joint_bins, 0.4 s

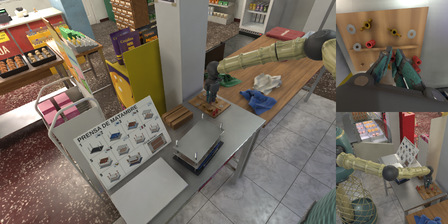R joints 93 50 59 74 101 63 -50, 845 -481 924, 0 0 -100, -94 33 0, 12. Torso joints 827. Base. Camera 275 301 1722, 59 -43 -69, -65 -76 -8

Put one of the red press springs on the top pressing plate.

150 137 130 160 123 145 179 0 128 128 128 128
